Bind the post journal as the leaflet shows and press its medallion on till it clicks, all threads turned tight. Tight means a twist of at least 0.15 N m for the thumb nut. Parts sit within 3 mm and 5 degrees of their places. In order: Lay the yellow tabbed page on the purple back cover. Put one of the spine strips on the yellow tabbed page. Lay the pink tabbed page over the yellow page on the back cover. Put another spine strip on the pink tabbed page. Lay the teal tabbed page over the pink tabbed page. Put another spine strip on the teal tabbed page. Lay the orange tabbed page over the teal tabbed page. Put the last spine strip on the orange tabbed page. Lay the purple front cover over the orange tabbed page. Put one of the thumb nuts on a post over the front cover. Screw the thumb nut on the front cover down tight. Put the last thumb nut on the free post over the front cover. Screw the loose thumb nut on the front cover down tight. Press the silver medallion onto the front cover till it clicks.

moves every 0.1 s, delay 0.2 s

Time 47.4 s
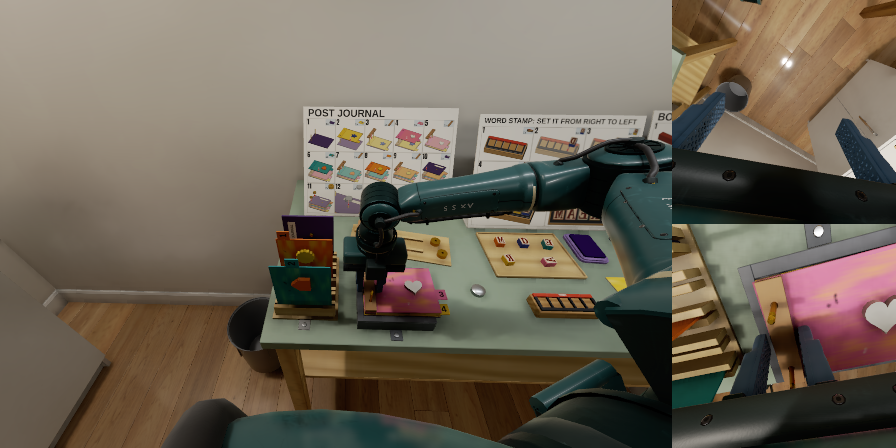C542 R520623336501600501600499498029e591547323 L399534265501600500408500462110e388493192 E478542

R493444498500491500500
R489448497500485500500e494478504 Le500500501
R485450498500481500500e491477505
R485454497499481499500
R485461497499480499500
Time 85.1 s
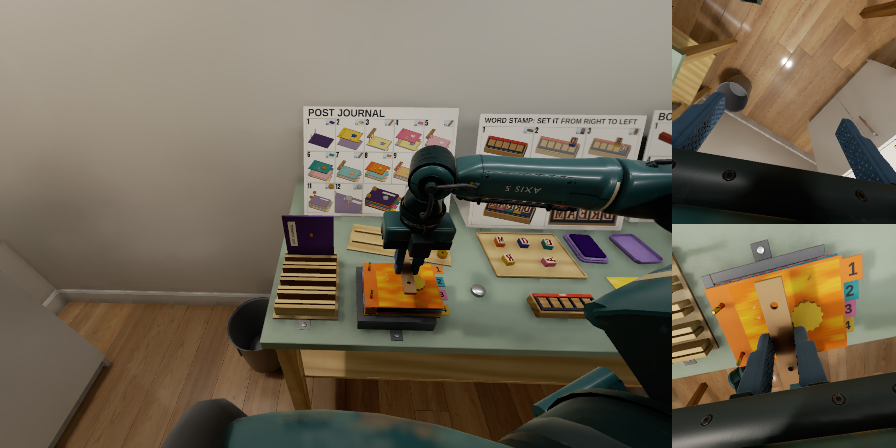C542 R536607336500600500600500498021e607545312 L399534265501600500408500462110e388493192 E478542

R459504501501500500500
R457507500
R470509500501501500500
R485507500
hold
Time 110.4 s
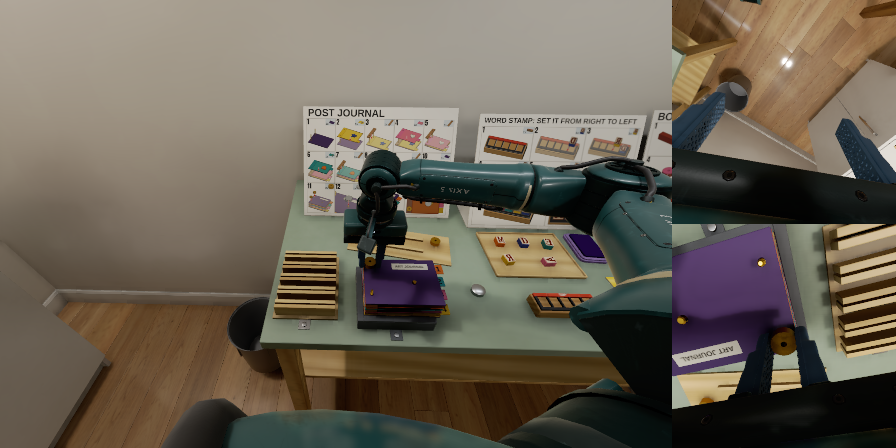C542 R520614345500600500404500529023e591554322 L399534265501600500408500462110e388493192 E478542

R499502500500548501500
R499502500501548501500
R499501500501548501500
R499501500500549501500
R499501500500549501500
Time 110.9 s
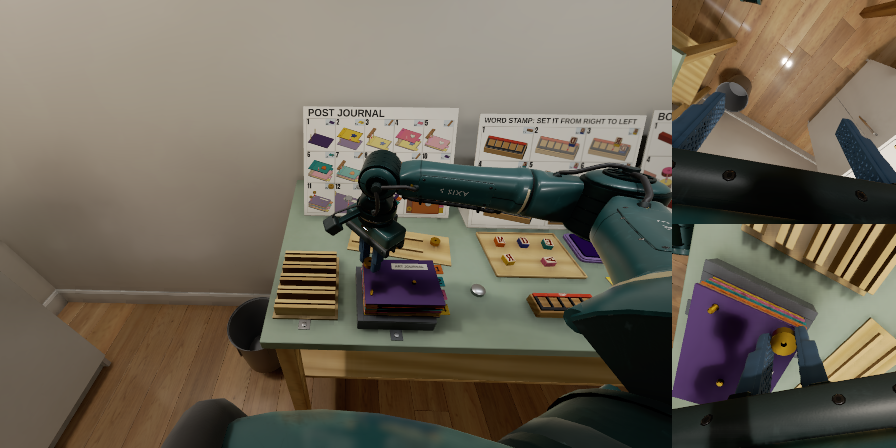C542 R520614345500600500461500592023e591556321 L399534265501600500408500462110e388493192 E478542

R499501500501548501500
R499501501501548501500
R499501501500548501500
R499501501500548501500
R499502501501548501500
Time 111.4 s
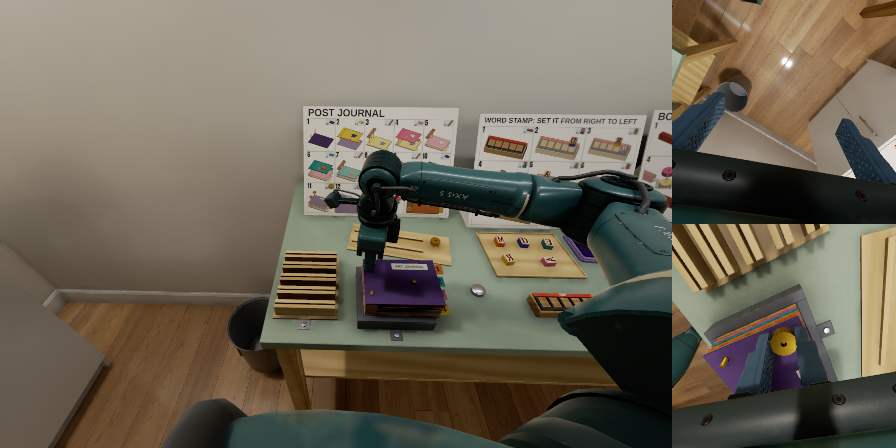C542 R520614345500600500538500593023e591558321 L399534265501600500408500462110e388493192 E478542

R499502501501549501500
R499501501500549501500
R500501501500548501500
R500501501500549501500
R500501501500548501500
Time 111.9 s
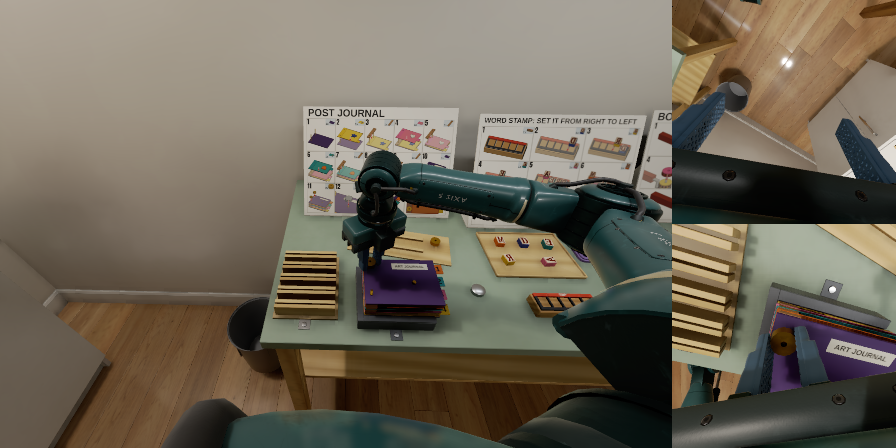C542 R520614345500600500595500531023e590561320 L399534265501600500408500462110e388493192 E478542

R500502501501549501500
R500502501501548501500
R500501501500549501500
R500502501500548501500
R500502501500533500500
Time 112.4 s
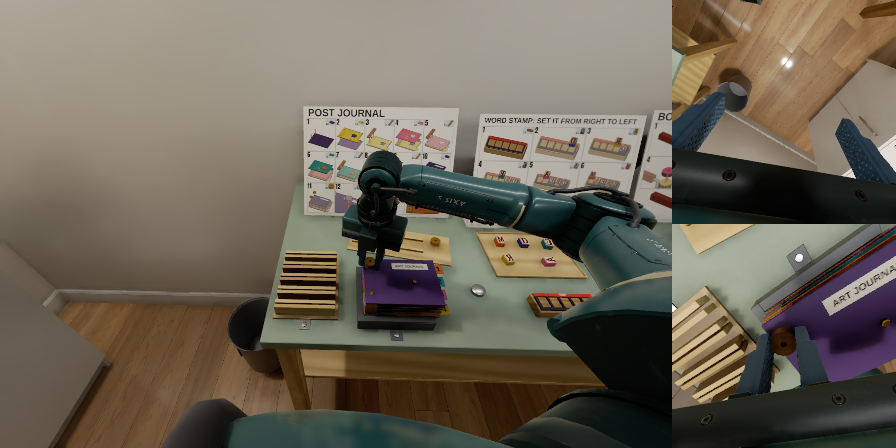C542 R519614345500600500585500447023e590564319 L399534265501600500408500462110e388493192 E478542

R500502500500514500500
hold
hold
R500500500500500500500
hold
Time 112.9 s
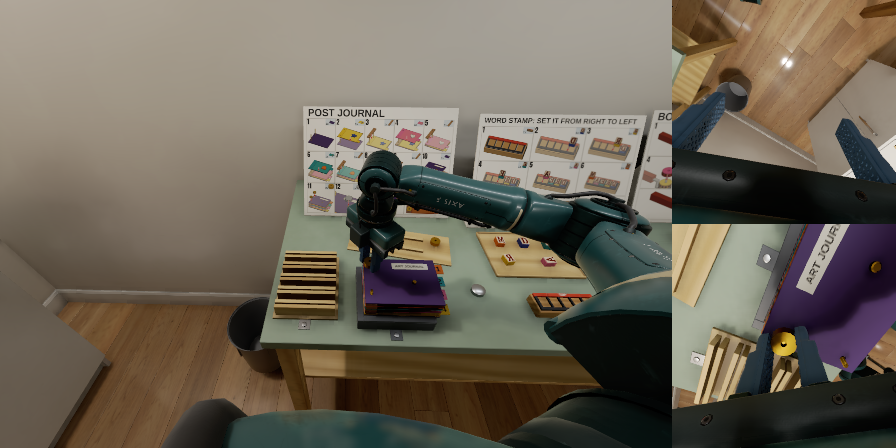C542 R519614345500600500558500419023e590565319 L399534265501600500408500462110e388492192 E478542

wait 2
R500500500500499500510
R500501500500498500508
R501502500500493500500
R501501500500474500500
R500500500500455500500
R500500500500445500500
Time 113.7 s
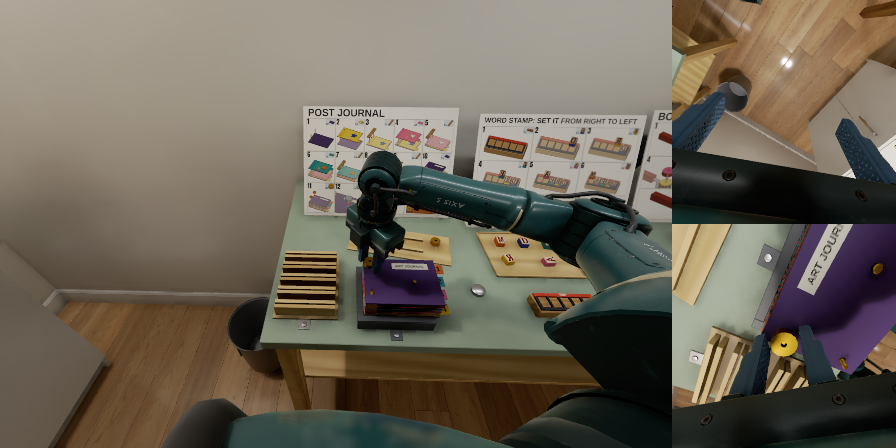C542 R520615345500600500565500424031e590565319 L399534265501600500408500462110e388493192 E478542

R500500500500443499500
R500500500501442499500
R500500500500443500500
R500500500500442500500
R500500501500442500500
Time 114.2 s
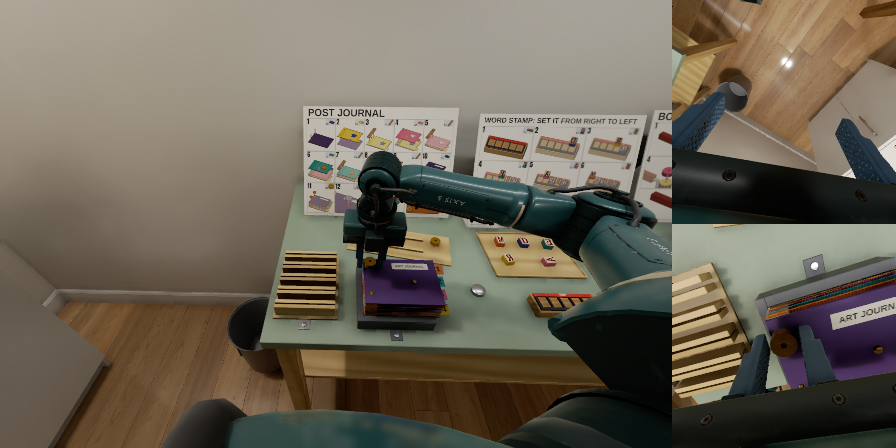C542 R520615345500600500599500512031e590562319 L399534265501600500408500462110e388493192 E478542

R500500500500443499500
R500500500500443499500
R500500500500443500500
R500500500500443500500
R500500500500443500500
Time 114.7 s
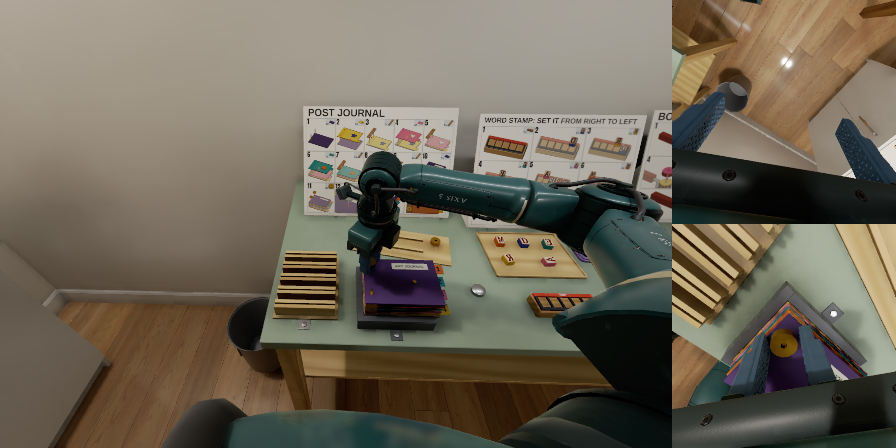C542 R520615345500600500531500595031e591560320 L399534265501600500408500462110e388493192 E478542

R500500500500443499500
R500500500500443499500
R500500500500443500500e500492502
R500500500500443500500
R500500500500442499500
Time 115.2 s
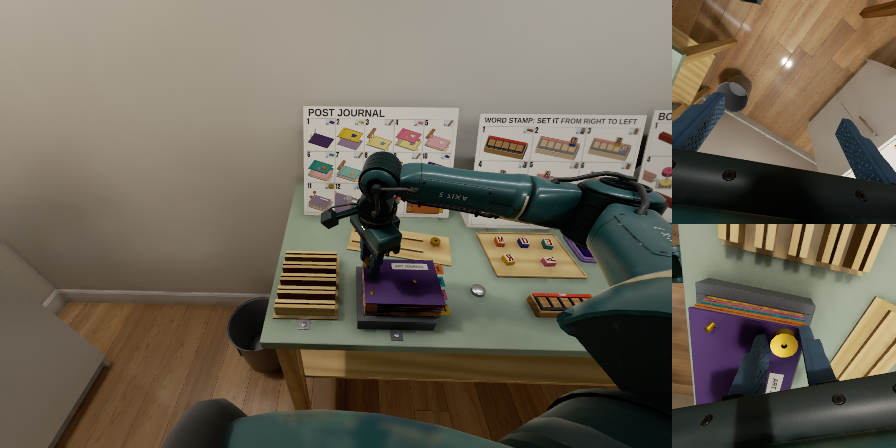C542 R520615345500600500442500582031e591557321 L399534265501600500408500462110e388492192 E478542

R500500500500442499500
R500500500500442499500
R500500500500443500500
R500500500500447500470
R500500500500467500500
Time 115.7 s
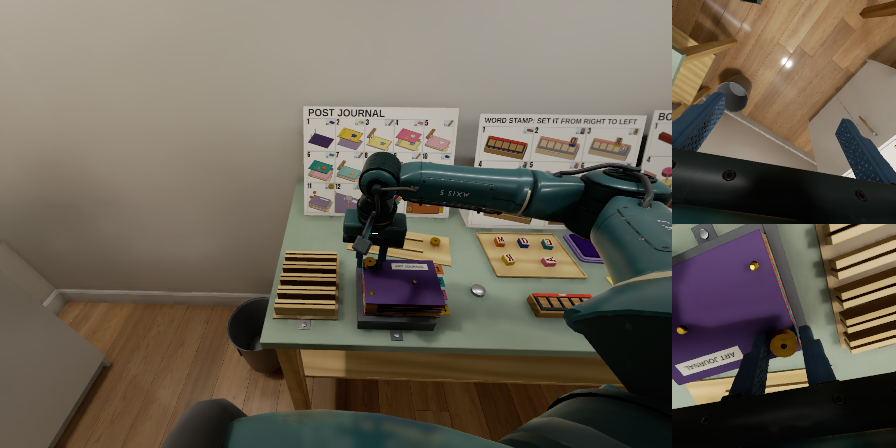C542 R520615345500600500402500482031e591555321 L399534265501600500408500462110e388493192 E478542

R500500500500494500500
R500500500500524500500
R500500500500546500500
R500500500500556500500
R500500500500558501500
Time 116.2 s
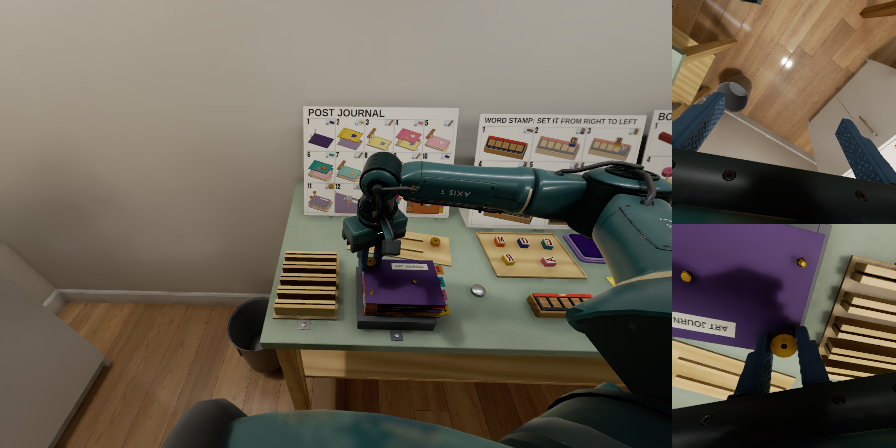C542 R520615345500600500401500486024e591555321 L399534265501600500408500462110e388493192 E478542

R500500500500558501500
R500500500500558501500e500500500
R500500500500558501500
R500500500500559501500
R500500500500559501500
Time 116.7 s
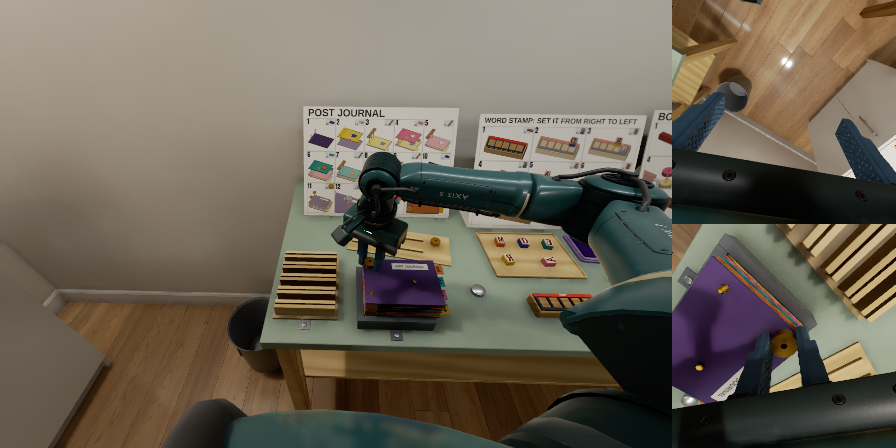C542 R520615345500600500438500578024e591556321 L399534265501600500408500462110e388493192 E478542

R500500500500558501500
R500500500500559501500
R500500500500559500500
R500500500500558500500
R500499500500558500500
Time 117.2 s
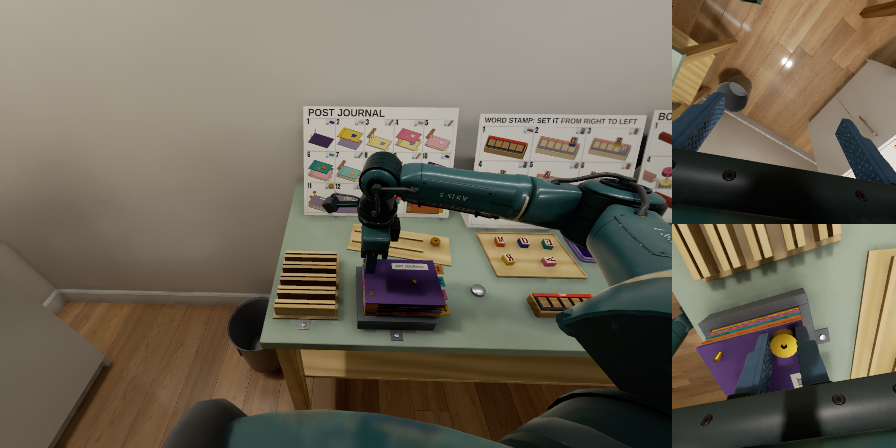C542 R520615345500600500538500593024e591559320 L399534265501600500408500462110e388493192 E478542

R500499500500558501500
R500499500500558501500
R500500499500558501500
R499500499500558500500
R499500500500558500500e498503500
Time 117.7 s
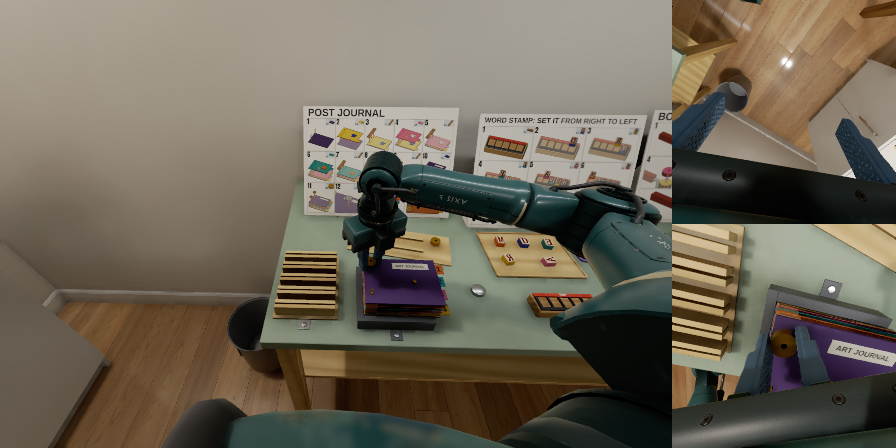C542 R520615345500600500597500524024e590562319 L399534265501600500408500462110e388493192 E478542

R500500500500559501500
R500499501500559501500
R500499500500555501500
R500500500500535500500
R500500500500514500500
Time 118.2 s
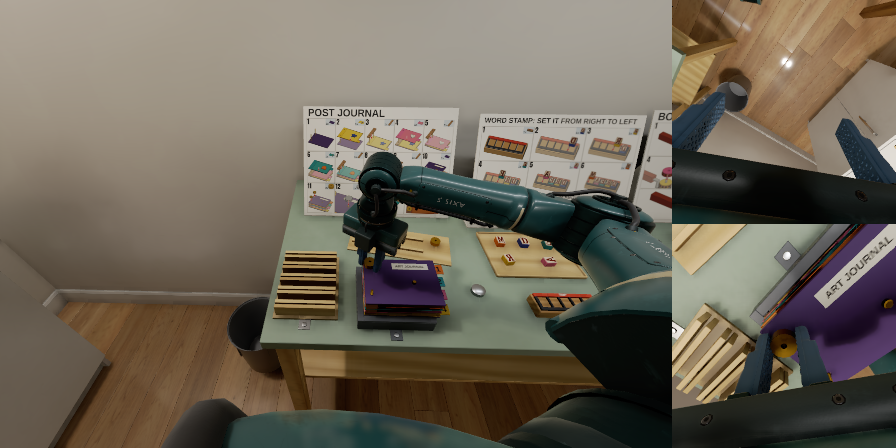C542 R520615345500600500563500422024e590565319 L399534265501600500408500462110e388493192 E478542

hold
hold
R500499500501498500510
R500499500501493500507
R500500500500474500500
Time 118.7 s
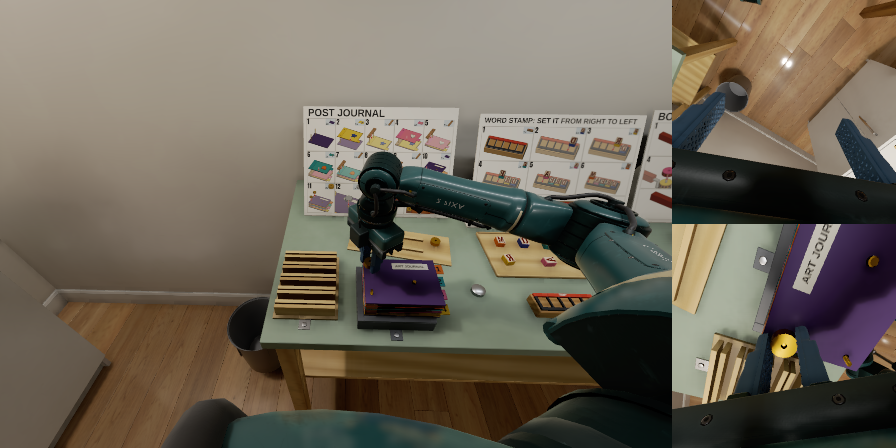C542 R520615345500600500553500415024e590565318 L399534265501600500408500462110e388493192 E478542

R500500500500454500500
R500500500500444499500
R500500499500443499500
R500500500500442499500
R500500500500441500500
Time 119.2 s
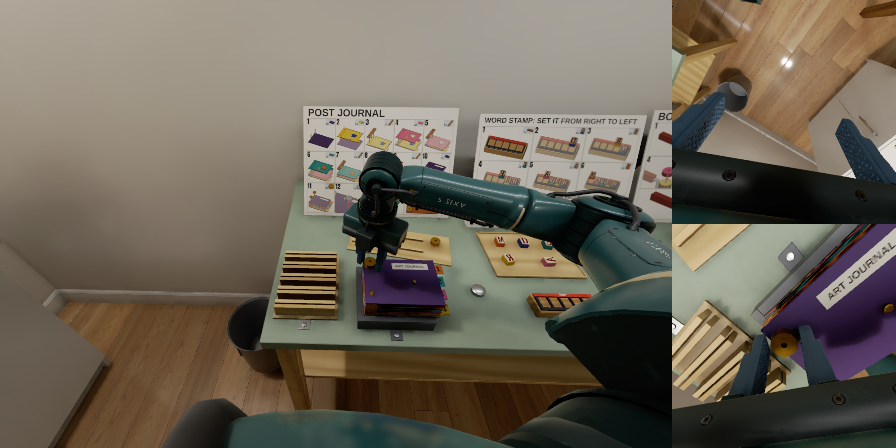C542 R519615345500600500594500466031e590563319 L399534265501600500408500462110e388493192 E478542

R500500500500442500500
R500500500500442499500
R500500500500442499500
R500501500500441500500
R500500500500442500500
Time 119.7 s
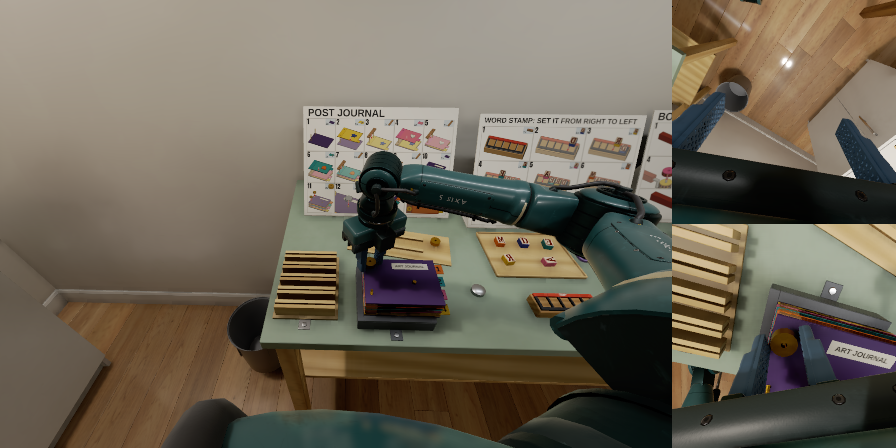C542 R520615345500600500577500564031e590561320 L399534265501600500408500462110e388493192 E478542

R500500500500442499500
R500500500500442499500
R500500500500441500500e501492502
R500499500500442500500
R500500500500442499500
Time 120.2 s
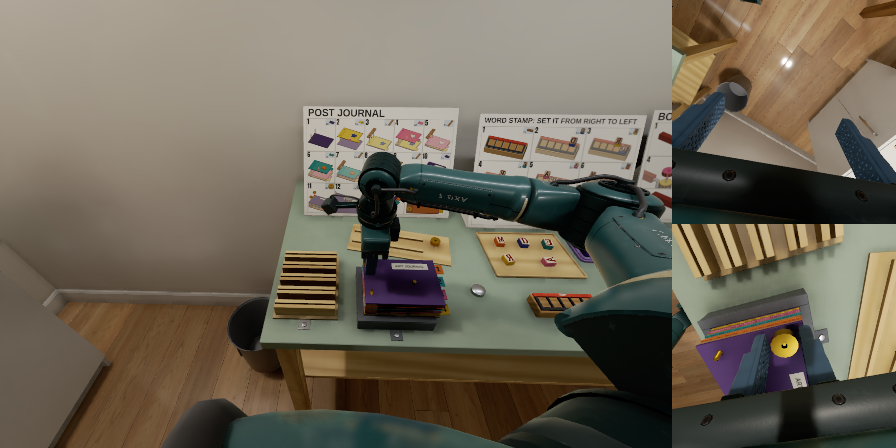C542 R520615345500600500483500599031e591558321 L399534265501600500408500462110e388493192 E478542

R500500500500442499500
R500500500500442500500
R500500500500442500500
R500500500500441499500
R500500500500441499500
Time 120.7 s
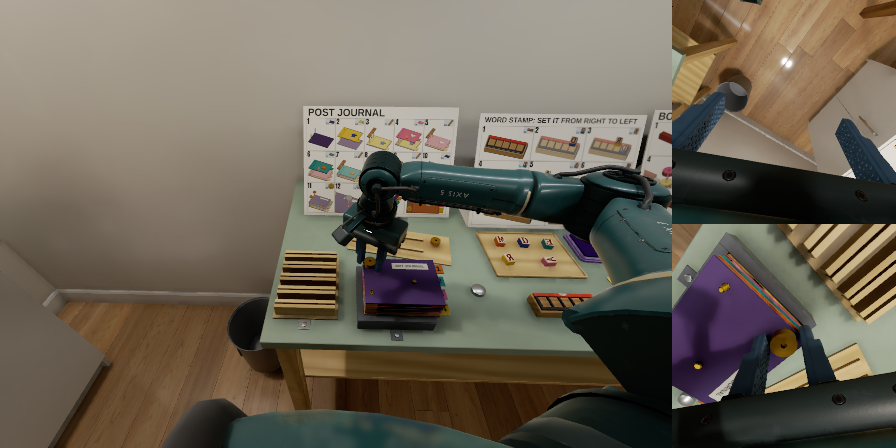C542 R520615345499600500406499535031e591555321 L399534265501600500408500462110e388492192 E478542

R500500500500446499469
R500500500500468500500
R500500500500494500500
R500500500500523500500
R500500500500545500500
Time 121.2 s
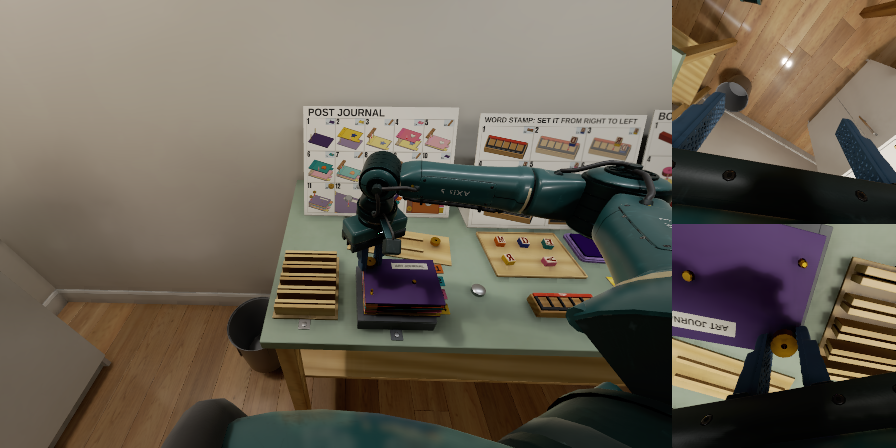C542 R520615345500600500409500458024e591554321 L399534265501600500408500462110e388492192 E478542

R500500500500557501500e501501499
R500500500500558501500
R500500500500558501500
R500500500500558501500
R500500500500558501500
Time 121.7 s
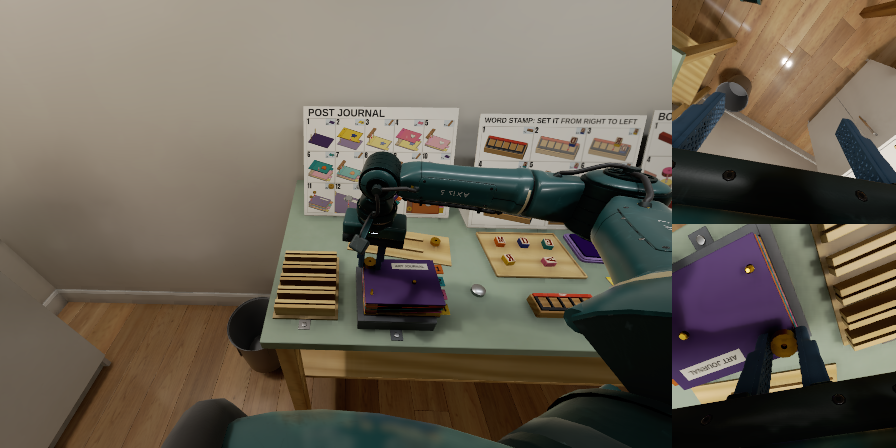C542 R520615345500600500412500548024e591556321 L399534265501600500408500462110e388493192 E478542

R500500500500558501500
R500500500500559501500
R500500500500559501500
R500500500501559501500
R500500500500558500500
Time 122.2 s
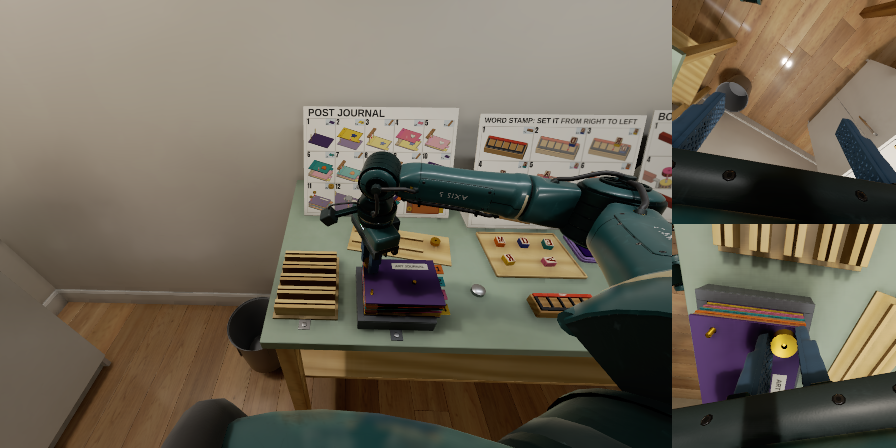C542 R520615345500600500498500600024e591559320 L399534265501600500408500462110e388493192 E478542

R500500500500558500500e500501500
R500500500500558500500
R500500500500559501500
R500499499500558501500
R500499499500558501500
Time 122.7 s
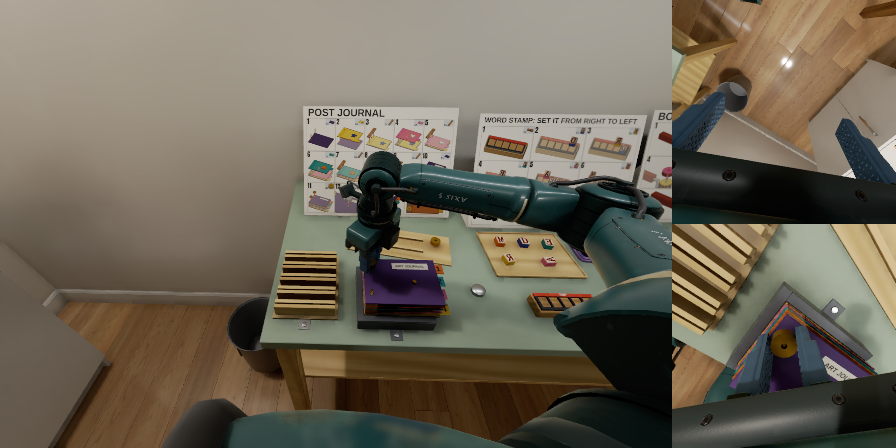C542 R520615345500600500579500561024e591560320 L399534265501600500408500462110e388492192 E478542

R500500500500558500500
R500500500500558500500
R500500500500559501500
R500499500500558501500
R500499500500554501500
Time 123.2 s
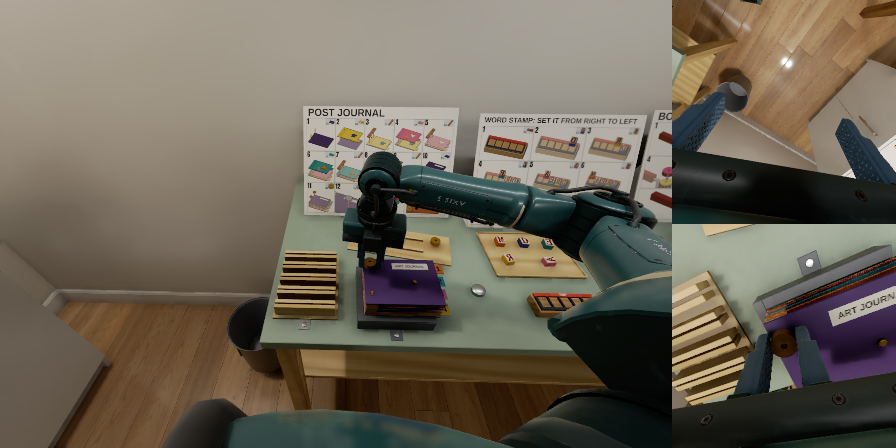C542 R520615345500600500592500462024e590564319 L399534265501600500408500462110e388492192 E478542

R500500500500535501500
R499500500500514500500
hold
hold
R500499500501498500510
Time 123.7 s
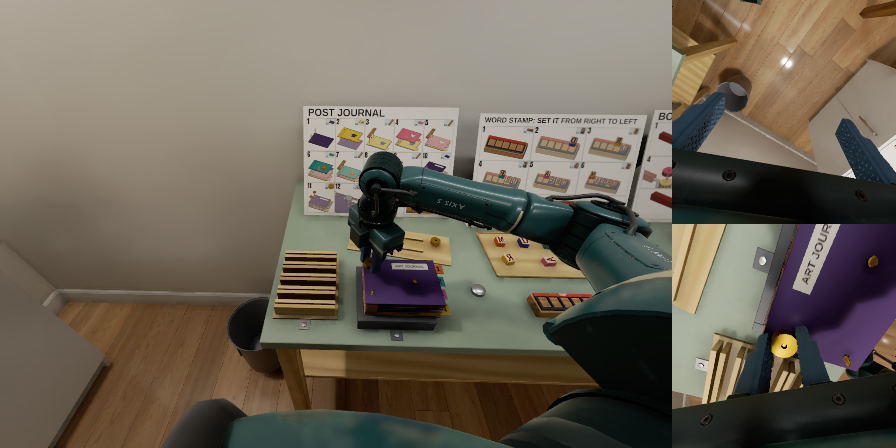C542 R520615345500600500552500415024e590566318 L399534265501600500408500462110e388492192 E478542

R500499500501493500506
R500500500500474500500
R500500500500454500500
R500500500500444499500
R500500500500442499500
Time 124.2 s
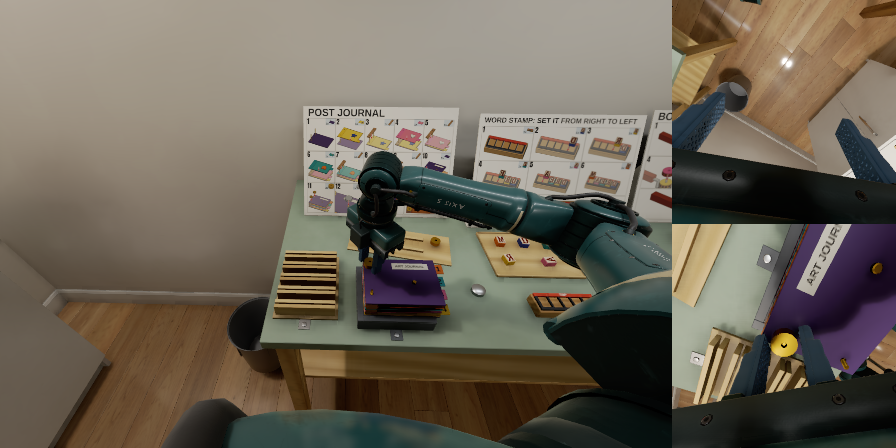C542 R519615345500600500579500438030e590565319 L399534265501600500408500462110e388492192 E478542

R500500500500441499500
R501500500500442500500
R500500500500442500500e502491502
R500500500500442499500
R500500500500442499500
